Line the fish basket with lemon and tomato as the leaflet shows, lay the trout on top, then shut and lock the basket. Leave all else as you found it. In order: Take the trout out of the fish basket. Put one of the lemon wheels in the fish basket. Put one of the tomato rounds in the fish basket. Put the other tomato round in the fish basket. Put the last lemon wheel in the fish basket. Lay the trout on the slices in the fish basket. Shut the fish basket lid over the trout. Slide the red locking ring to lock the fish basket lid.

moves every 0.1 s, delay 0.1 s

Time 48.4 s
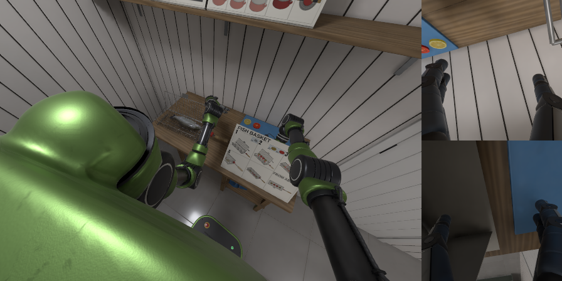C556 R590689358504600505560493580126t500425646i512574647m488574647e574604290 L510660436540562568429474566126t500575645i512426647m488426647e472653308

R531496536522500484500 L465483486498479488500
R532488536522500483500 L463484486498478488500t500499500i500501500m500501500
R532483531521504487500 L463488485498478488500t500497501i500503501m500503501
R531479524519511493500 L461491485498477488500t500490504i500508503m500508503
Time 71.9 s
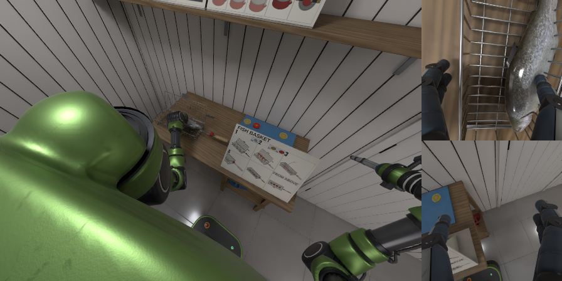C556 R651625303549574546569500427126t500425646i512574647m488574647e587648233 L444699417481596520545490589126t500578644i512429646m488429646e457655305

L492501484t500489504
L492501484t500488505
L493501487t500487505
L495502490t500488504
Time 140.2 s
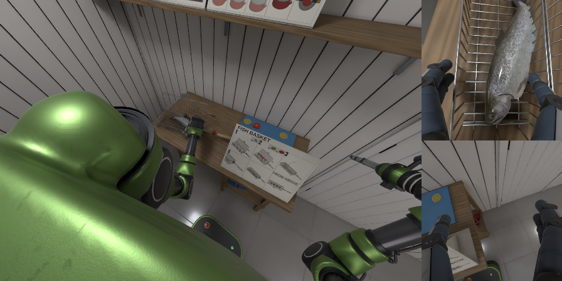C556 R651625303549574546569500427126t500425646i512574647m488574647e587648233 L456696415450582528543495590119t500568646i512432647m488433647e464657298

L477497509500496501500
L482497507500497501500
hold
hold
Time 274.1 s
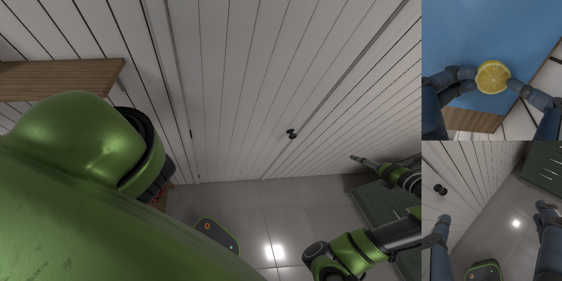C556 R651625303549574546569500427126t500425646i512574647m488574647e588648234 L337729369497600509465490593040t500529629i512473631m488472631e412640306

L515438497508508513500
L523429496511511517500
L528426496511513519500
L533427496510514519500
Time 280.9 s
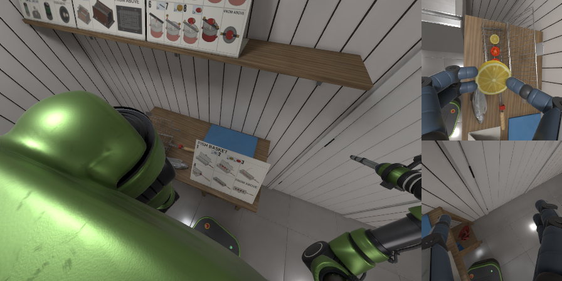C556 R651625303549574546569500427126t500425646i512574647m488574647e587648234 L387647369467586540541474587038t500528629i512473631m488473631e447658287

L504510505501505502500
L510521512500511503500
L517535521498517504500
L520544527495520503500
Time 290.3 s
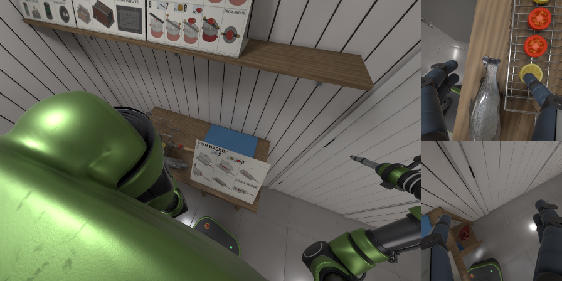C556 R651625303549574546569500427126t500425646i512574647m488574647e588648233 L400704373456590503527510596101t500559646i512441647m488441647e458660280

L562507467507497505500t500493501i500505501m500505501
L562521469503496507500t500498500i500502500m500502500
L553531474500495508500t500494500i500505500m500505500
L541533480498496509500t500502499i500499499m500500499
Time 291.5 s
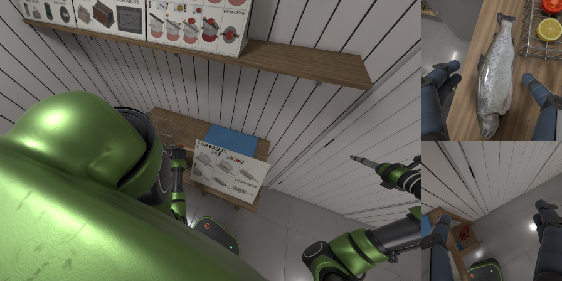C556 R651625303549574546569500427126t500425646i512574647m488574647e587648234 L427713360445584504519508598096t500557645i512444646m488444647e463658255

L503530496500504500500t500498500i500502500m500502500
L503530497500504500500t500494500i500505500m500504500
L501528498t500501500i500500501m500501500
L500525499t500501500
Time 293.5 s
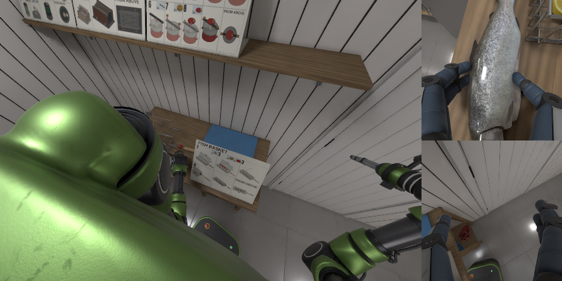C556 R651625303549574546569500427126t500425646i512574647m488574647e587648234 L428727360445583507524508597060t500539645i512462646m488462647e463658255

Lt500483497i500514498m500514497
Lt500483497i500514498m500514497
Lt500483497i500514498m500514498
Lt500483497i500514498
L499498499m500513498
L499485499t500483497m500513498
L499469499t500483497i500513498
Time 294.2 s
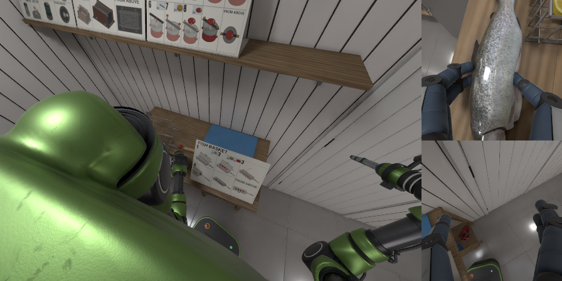C556 R651625303549574546569500427126t500425646i512574647m488574647e587648234 L428727360445584507524508597053t500536645i512466646m488467646e463658255

L499452500t500484497i500514498m500513498
L499441500t500485496i500514497m500513497
L499435500t500485496m500513497
L497433502i500513497m500513497
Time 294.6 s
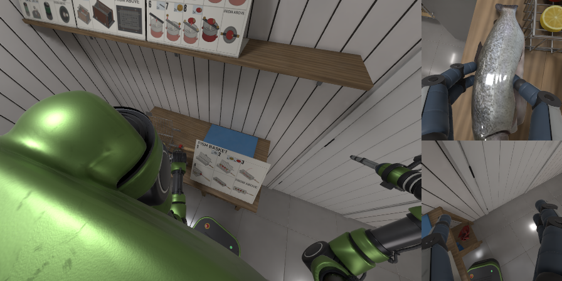C556 R651625303549574546569500427126t500425646i512574647m488574647e588648233 L428716359446584507524508597042t500530644i512470646m488471646e463657253

L486437512500499500500t500486497i500513497
L473444524t500486497
L459457537i500513497
L450470546m500513497
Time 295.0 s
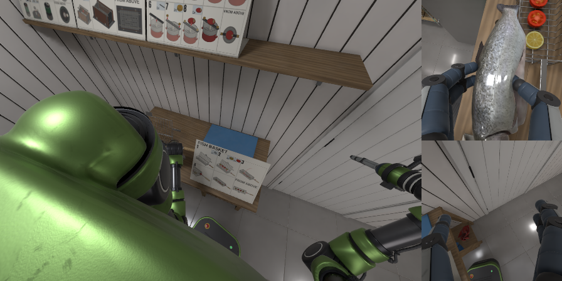C555 R651625303549574546569500427126t500425646i512574647m488574647e587648234 L425697363446584506524508597039t500528644i512471646m488472646e463658257

L444484550i500513497
L441493552500499500500i500513497
L440500552t500486496i500513497
L441506551
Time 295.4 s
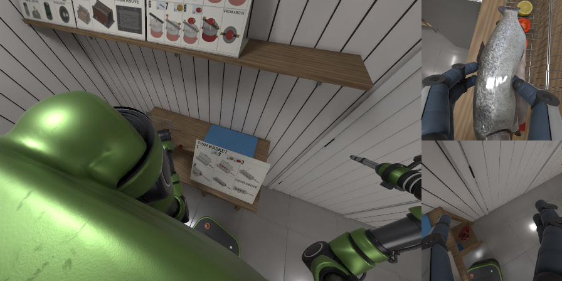C556 R651625303549574546569500427126t500425646i512574647m488574647e588648233 L410691377446584506523509597038t500527644i512472646m488473646e461660275

L442513550i500513497
L445519549
L452524543501499501500
L461525535
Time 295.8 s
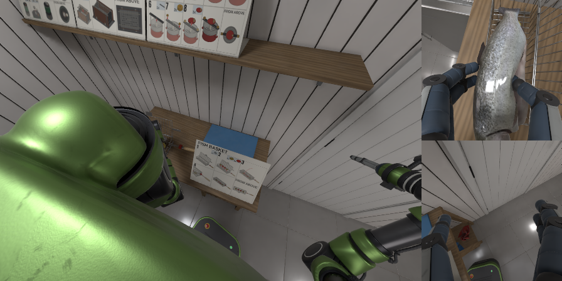C556 R651625303549574546569500427126t500425646i512574647m488574647e588648233 L392694392446584505522509597037t500527644i512472646m488473646e452657294

L475519522m500512497
L487510510501500500500
L496503502i500513497
hold
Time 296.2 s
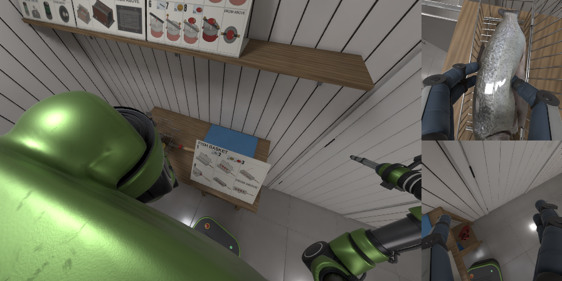C556 R651625303549574546569500427126t500425646i512574647m488574647e588648233 L382701401445584504521509597037t500527644i512473646m488474646e447654304

Lm500512497
hold
hold
Lm500512497
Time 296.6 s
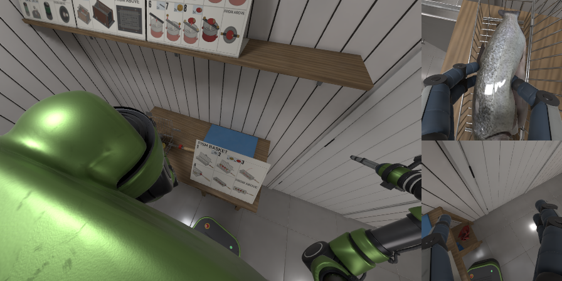C556 R651625303549574546569500427126t500425646i512574647m488574647e588648233 L381702402445584505521509597036t500527644i512473646m488474646e446654304

L501504500
L502515500501501500500
L502526500
L502535500
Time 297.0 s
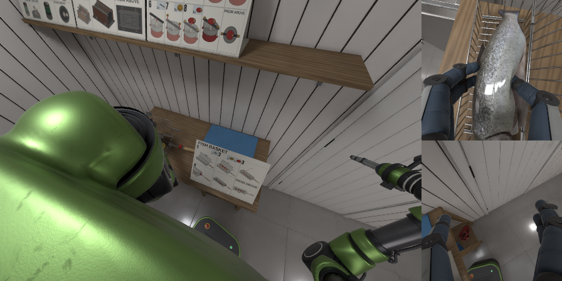C556 R651625303549574546569500427126t500425646i512574647m488574647e588648233 L382704402445584505522508597036t500527644i512473646m488474646e446654304

L502537500
L501536499
L501531499
L501526498
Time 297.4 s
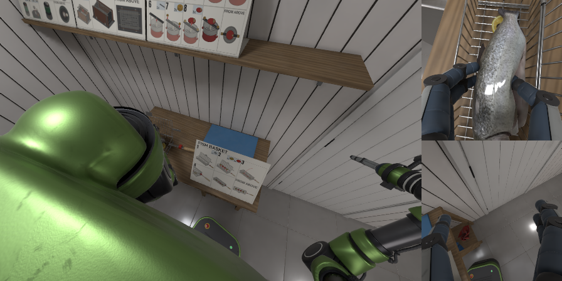C556 R651625303549574546569500427126t500425646i512574647m488574647e588648233 L382716402446584505522508597036t500527644i512473646m488474646e446653305

L500519498t500488497i500511497m500510497
Lt500496500i500504499m500503499
Lt500505501i500496500m500495500
Lt500508501i500493500m500493500
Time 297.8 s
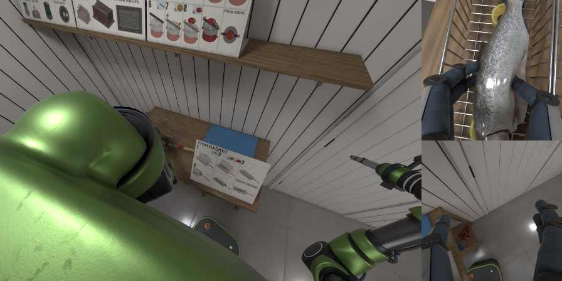C556 R651625303549574546569500427126t500425646i512574647m488574647e588648233 L382722402445584506522508597039t500528644i512472646m488472646e445653306

Lt500508501i500494500m500493500
Lt500505501i500496500
Li500499500m500498500
Lt500501500m500501500
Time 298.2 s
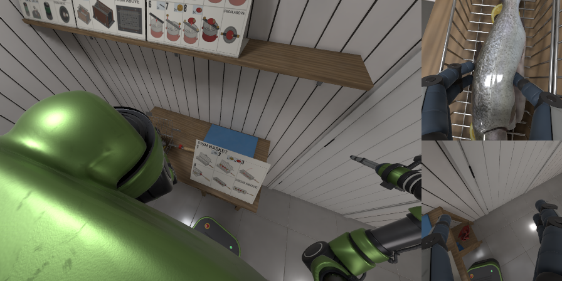C556 R651625303549574546569500427126t500425646i512574647m488574647e588648233 L382722403445584506522508597056t500538646i512465647m488465647e445653307

L500499499t500504499i500497500m500497500
L501498499
L501496501t500507499i500494500m500493500
L501493502
L501489503t500507500i500495500m500493500
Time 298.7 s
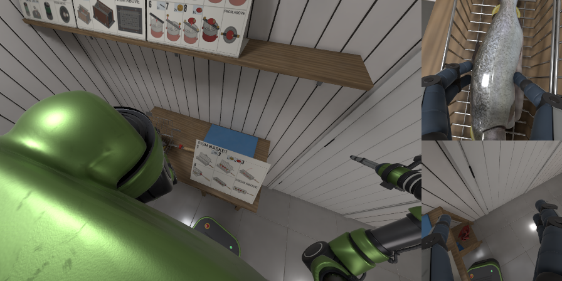C556 R651625303549574546569500427126t500425646i512574647m488574647e588648234 L382722403446584506522508597063t500542645i512462647m488462647e445653307

L501485503i500496500m500493500
L501485502t500505500m500494499
L501489501m500495499
Lt500501500i500501500m500499500
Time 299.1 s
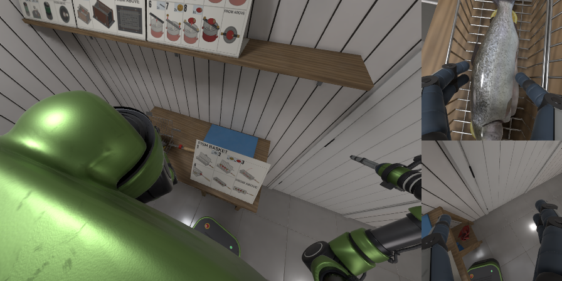C556 R651625303549574546569500427126t500425646i512574647m488574647e588648233 L382719403446584506522507597073t500547645i512458647m488455647e445653306

Lt500494500i500505500m500505500
Lt500487499i500509499m500510499
Lt500482498i500512499m500514499
Lt500502500i500496500m500499500
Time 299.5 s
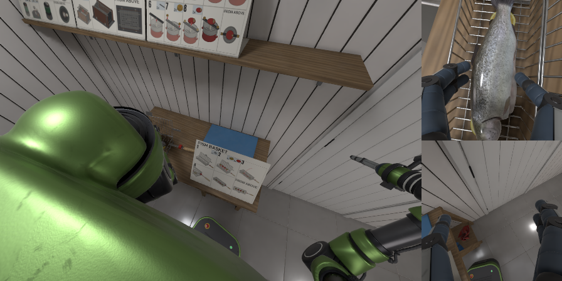C556 R651625303549574546569500427126t500425646i512574647m488574647e588648233 L382717404445584506522508597066t500543645i512461646m488458646e445653307

L500493499m500494501
L500481499t500510501m500492501
L500467500502501500500t500488500i500512500m500510500
L499455501504502498500t500488500i500512500m500512500
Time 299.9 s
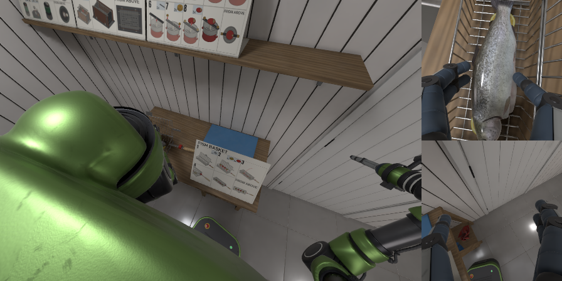C556 R651625303549574546569500427126t500425646i512574647m488574647e588648233 L382716404445584506522508597068t500543645i512459646m488457647e446653306

L499445504508503495500t500488500i500512500
L499436508513504492500t500493500i500506500m500512500
L501432514516505490500t500495500i500505500m500505500
L502430520516506490500t500495500i500505500m500505500
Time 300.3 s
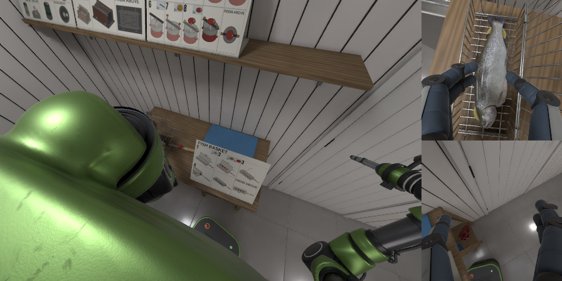C556 R651625303549574546569500427126t500425646i512574647m488574647e588648233 L382701405449585513525500597043t500530646i512471647m488470647e446654304

L504433529514505490500t500499500i500501500m500501500
L505437537511505491500t500495499i500503499m500505499
L507445547506503493500t500498500i500502500m500503500
L510456556500501495500t500495499i500504499m500504499
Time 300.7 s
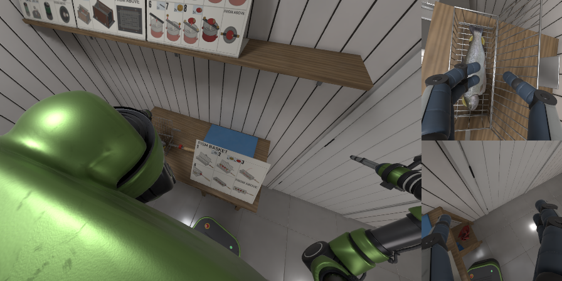C556 R651625303549574546569500427126t500425646i512574647m488574647e588648234 L383681414459587529529483594034t500526645i512475646m488474647e443652307

L511470560494499498500t500500501i500501500m500501500
L511485558489498500500t500501500
L508494545489498501500i500500501
L506498527t500501500
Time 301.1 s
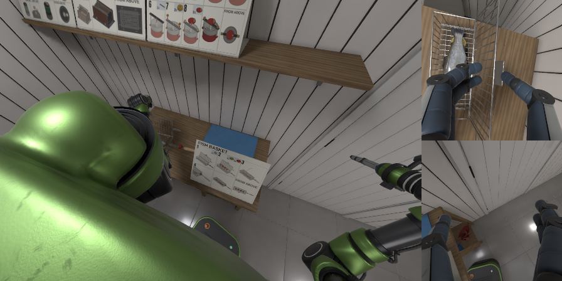C556 R651625303549574546569500427126t500425646i512574647m488574647e588648233 L386670431462589526529484594029t500523645i512477646m488477646e438643323

hold
L501498502
hold
L500498499500500500500
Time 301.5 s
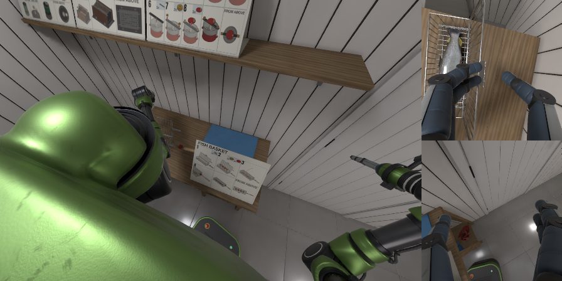C556 R651625303549574546569500427126t500425646i512574647m488574647e588648233 L387670438462590519528491596030t500524645i512477647m488477646e437637331

hold
hold
hold
hold
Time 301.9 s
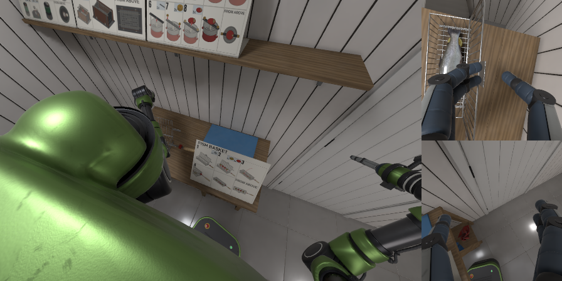C556 R651625303549574546569500427126t500425646i512574647m488574647e588648233 L387670438462590519528491596030t500524645i512477647m488477646e437637332

hold
L501497496
hold
hold
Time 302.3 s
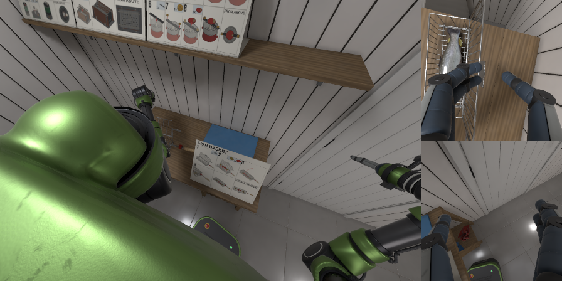C556 R651625303549574546569500427126t500425646i512574647m488574647e588648233 L387670438462590519528491596030t500524645i512477647m488477646e437637332

hold
hold
L499505497
L497511495500499500500t500496500i500505500m500504500
L496517492t500495500
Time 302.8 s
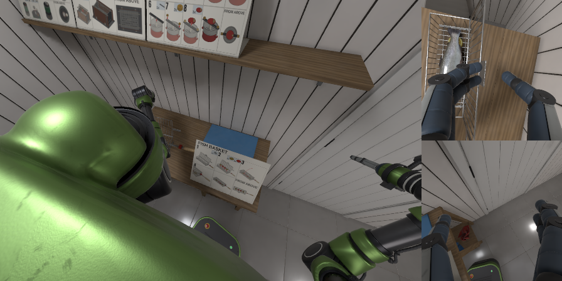C556 R651625303549574546569500427126t500425646i512574647m488574647e588648233 L387671438462590519528491596030t500524645i512477647m488477646e437637331

L496519491i500506500m500504500
L497520490t500495500i500505500m500504500
L497518491t500496500m500504500
L498512493t500497499i500503499m500502500
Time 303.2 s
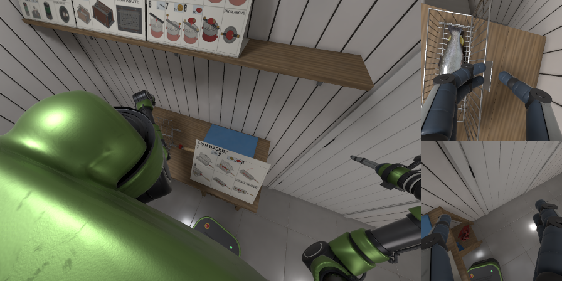C556 R651625303549574546569500427126t500425646i512574647m488574647e588648233 L386677435461590519527491596019t500519645i512483647m488482646e437639329

L499506494t500498500i500501500m500502500
L498499490503500500500t500498499i500503499
L496495483506500499500t500500501i500500501
L492492471510500497500t500498499i500502499m500502499
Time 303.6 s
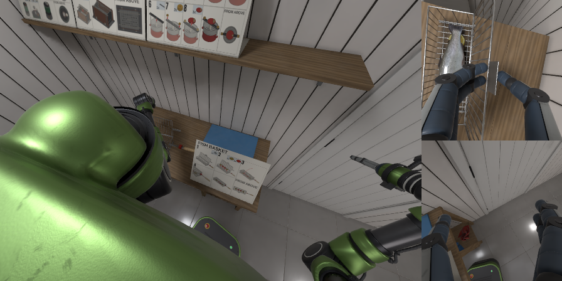C556 R651625303549574546569500427126t500425646i512574647m488574647e588648233 L386679434461590520527490596014t500516645i512486646m488484646e437640327

L489491461513500496500t500500501i500499500m500501500
L487494451516500495500
L485498445519500495500
L484505441520500494500
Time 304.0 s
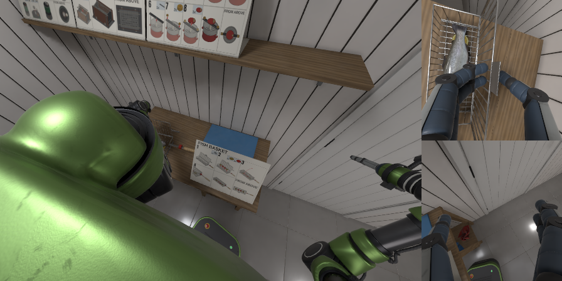C556 R651625303549574546569500427126t500425646i512574647m488574647e588648233 L383677423465588532526476594014t500516646i512486646m488485646e438647316

L484511441521500494500
L484518442521500494500
L485524445521500494500
L486531448521500494500
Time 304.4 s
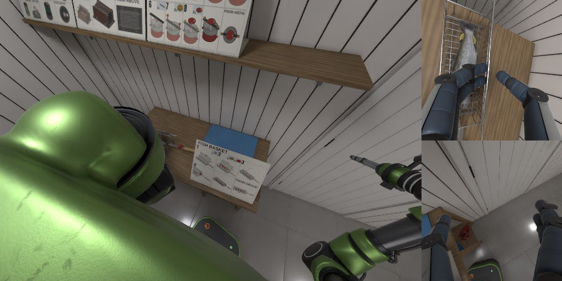C556 R651625303549574546569500427126t500425646i512574647m488574647e588648234 L378681406471581551525455586014t500516646i512485646m488485646e443655298

L486536452521500494500
L488542457521499495500
L489544463521499495500
L491545470520499495500
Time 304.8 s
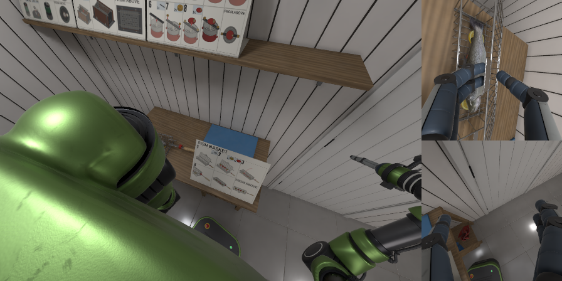C556 R651625303549574546569500427126t500425646i512574647m488574647e588648234 L374692392476570567521436574015t500516646i512484647m488485646e449658286

L492544476518499495500
L494540482516499496500
L495534487513499497500i500502499
L497529491511499497500
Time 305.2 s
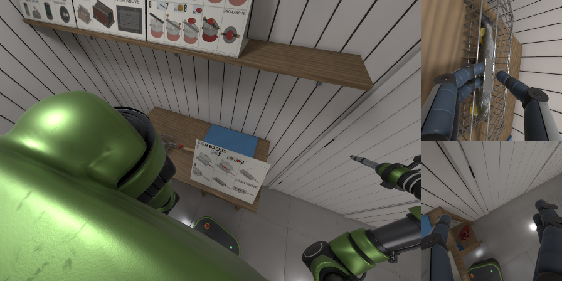C556 R651625303549574546569500427126t500425646i512574647m488574647e588648234 L372705386479557579518423561015t500516646i512484647m488485646e448658284

L498524493509499498500i500503499
L498520495507500498500
L499516497506500498500
hold
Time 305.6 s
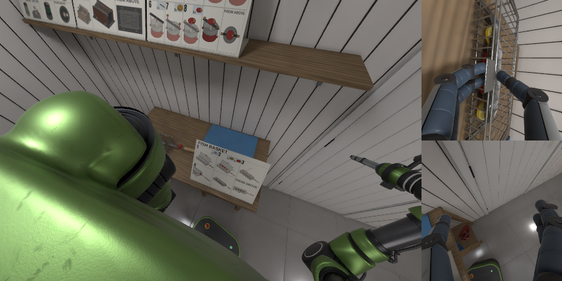C556 R651625303549574546569500427126t500425646i512574647m488574647e588648234 L372713384480550584515417553014t500516646i512485647m488485646e444658286

L500505499
Li500501500
Li500499500
hold
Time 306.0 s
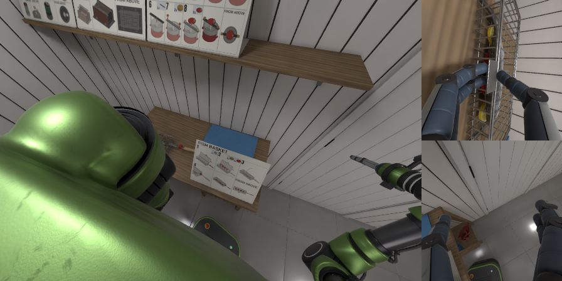C556 R651625303549574546569500427126t500425646i512574647m488574647e588648234 L372715384480548585514415551014t500516646i512486646m488485646e441657288

hold
hold
hold
L500500499
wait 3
L497499488t500505499i500495500m500495500
L494499477t500504499i500496500m500496500
L494498465497500501500t500512499i500488500m500488500
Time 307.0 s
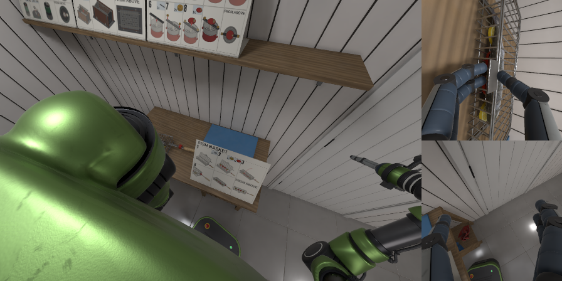C556 R651625303549574546569500427126t500425646i512574647m488574647e588648233 L371715383480548585514415551018t500518645i512483646m488483646e441657288

L497495459494501501500t500516500i500483500m500483500
L511490460488502502500
L526484465482504502500i500491500m500491500
L544478475479504503500
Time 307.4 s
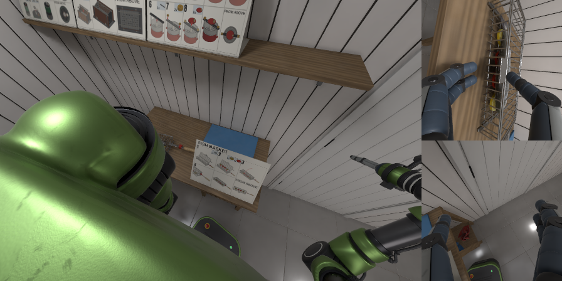C556 R651625303549574546569500427126t500425646i512574647m488574647e588648234 L372714372481554582516419557048t500533645i512468646m488468647e447658282

L556474484478504503500
L563473494480504504500
L566474502482504504500
L567476508485504504500
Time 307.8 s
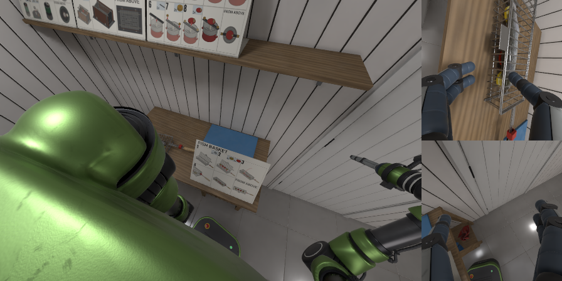C556 R651625303549574546569500427126t500425646i512574647m488574647e588648234 L388707367482571568522435573051t500535645i512466646m488466646e464660273

L567478512486504504500
L567481515487504504500
L568484518487504504500
L568487520488504504500
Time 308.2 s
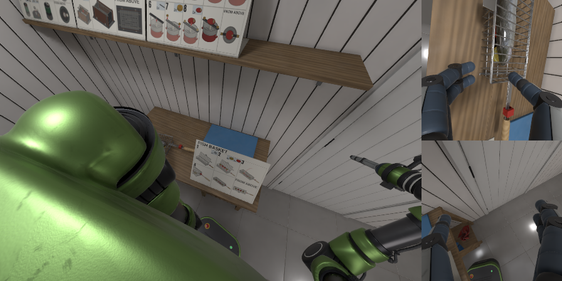C555 R651625303549574546569500427126t500425646i512574647m488574647e588648234 L409701371481580557527449582051t500535645i512466646m488466646e473658263

L569491521488504505500
L569497522488504506500
L567503522488505506500
L559509521489505506500
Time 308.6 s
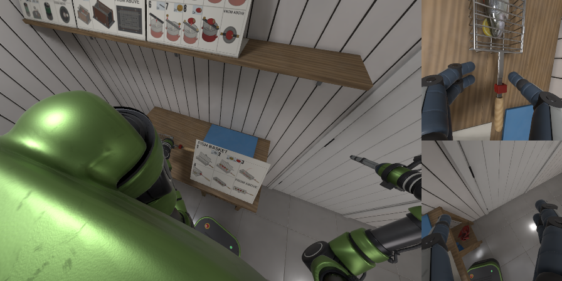C555 R651625303549574546569500427126t500425646i512574647m488574647e587648234 L430699377479586546533462587051t500535645i512466646m488466646e469657256

L548514517490504506500
L531512511493503504500
L516507505
L506503501
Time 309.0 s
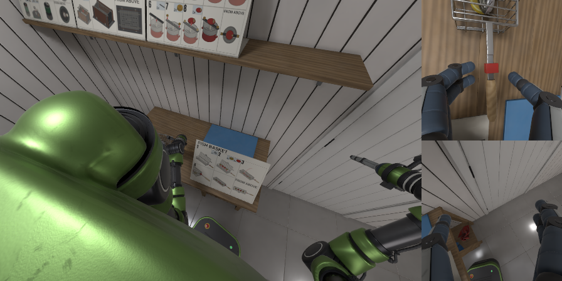C556 R651625303549574546569500427126t500425646i512574647m488574647e587648234 L445703382475589538539474588051t500535645i512466646m488466646e463658259

hold
hold
hold
hold
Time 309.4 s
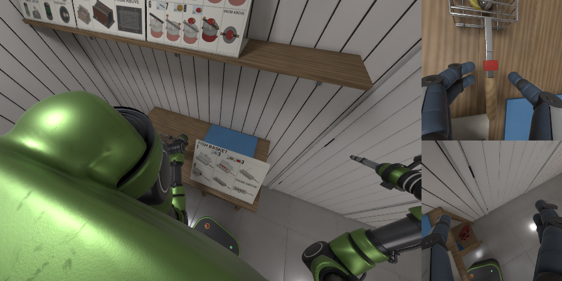C555 R651625303549574546569500427126t500425646i512574647m488574647e587648234 L446703383475589537539474588051t500535645i512466646m488466646e462659260

hold
hold
L499500500
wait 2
L496510502t500497500i500503500m500503500
L494521505i500502500m500502500
L492528508499500500500i500503500m500503500
